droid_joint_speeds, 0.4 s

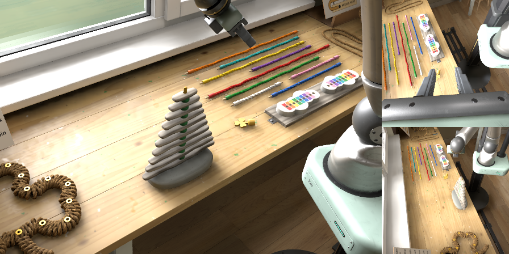R joints 31 13 -5 106 -27 95 -37, 255 -283 1115, -68 -8 -73, -11 99 0, 37. Torso joints 503. Base. Camera 662 573 1617, -24 -72 -65, -96 26 7

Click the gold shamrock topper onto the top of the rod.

[0.11, 0.25, -0.09, 0.19, 0.04, -0.40, 0.17, 0.67, 0.000, 0.000, 0.000, 0.000]
